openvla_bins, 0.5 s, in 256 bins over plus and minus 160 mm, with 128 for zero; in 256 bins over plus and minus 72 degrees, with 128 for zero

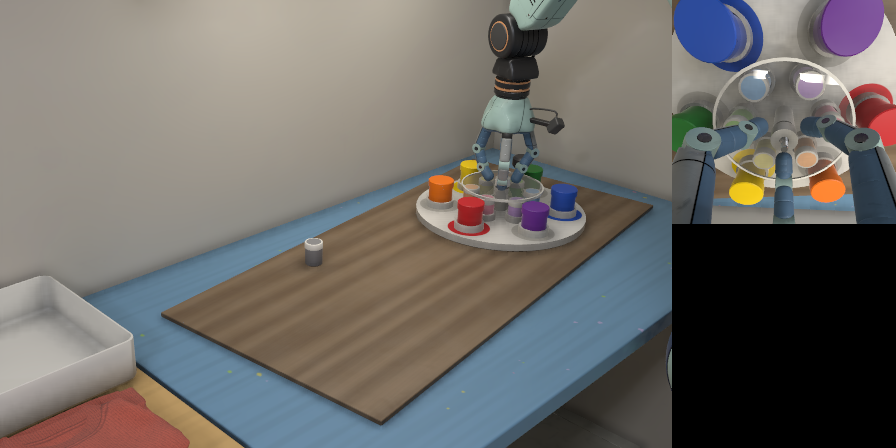R 295 -83 1532, -2 91 41, -95 11 -29, 37, tips 0 -26 147, 23 13 147, -23 13 147. Base. Camera 628, 1 -91 -41

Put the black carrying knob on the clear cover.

139 87 141 128 122 125 91 128 123 128 133 130 128 123 131 128 128 128 128
